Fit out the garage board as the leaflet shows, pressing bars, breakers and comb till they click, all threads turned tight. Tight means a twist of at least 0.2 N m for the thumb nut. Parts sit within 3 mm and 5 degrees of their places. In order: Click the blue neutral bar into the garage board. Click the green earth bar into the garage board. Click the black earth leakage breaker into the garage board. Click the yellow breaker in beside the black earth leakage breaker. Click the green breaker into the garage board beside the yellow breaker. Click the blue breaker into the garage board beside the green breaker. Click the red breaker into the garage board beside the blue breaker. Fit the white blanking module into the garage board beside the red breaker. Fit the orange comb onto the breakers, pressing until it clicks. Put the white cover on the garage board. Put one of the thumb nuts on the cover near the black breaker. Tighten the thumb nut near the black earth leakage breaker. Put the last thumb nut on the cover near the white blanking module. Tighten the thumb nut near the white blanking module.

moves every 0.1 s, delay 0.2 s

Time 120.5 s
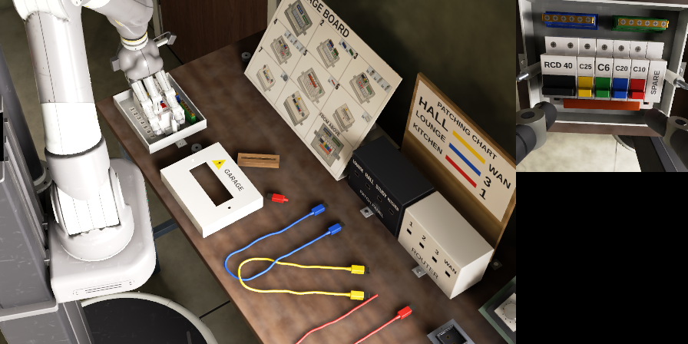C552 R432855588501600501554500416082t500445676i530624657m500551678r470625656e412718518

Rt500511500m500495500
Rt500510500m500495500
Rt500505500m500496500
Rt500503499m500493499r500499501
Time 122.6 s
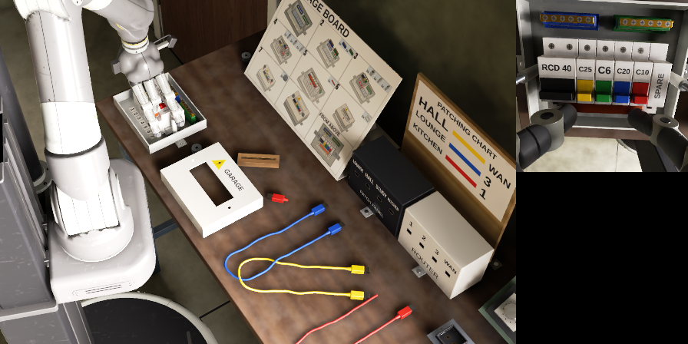C552 R432858588500600501553501416045t500464675i530622660m500533676r470620660e412719520

R501474497t500491502i500506494m500516504r500507495
R499465499t500488503m500519505r500510492
R500478500
hold
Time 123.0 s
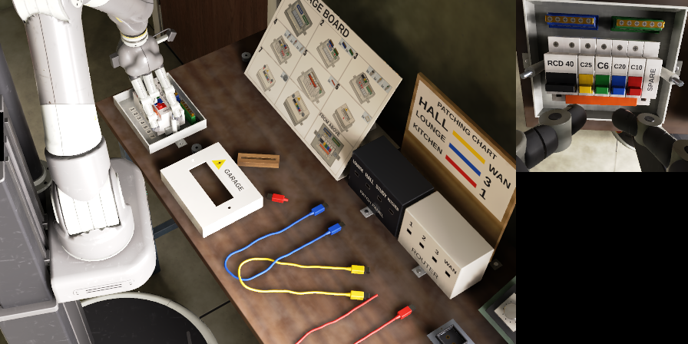C552 R432850588500600501553500415032t500470674i530618663m500525676r470618663e413717516

Ri500501499
hold
hold
R500499500i500500501
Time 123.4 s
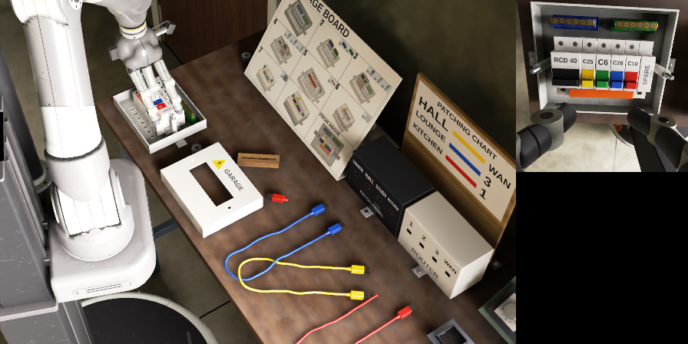C552 R432847588501600500553500415050t500462676i530624657m500536678r470624657e413715513

R500498500500500501500
Ri500501500
R500500499
hold
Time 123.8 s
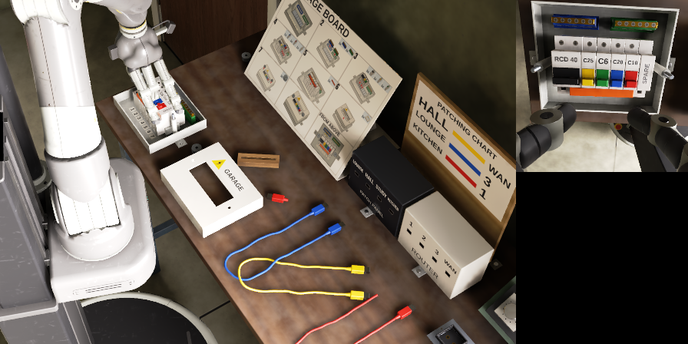C552 R432847588500600500553500415050t500462676i530625657m500536678r470624657e414715513

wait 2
Rt500492501i500499500m500507501
Rt500468502i500498501m500531501r500498501
Rt500440494i500500499m500552496r500496502
Rt500429482i500499499m500568485r500495503
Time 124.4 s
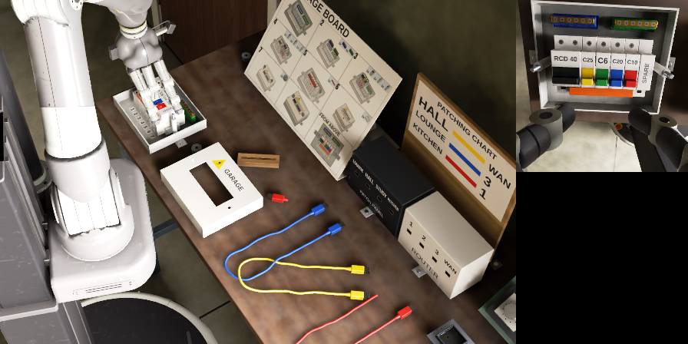C552 R432847588500600500553500415052t500461676i530624657m500537678r470624657e414715513

Rt500443478i500503496m500554482
Ri500504495m500535483
Rt500487491m500516490
Rt500494496i500506494
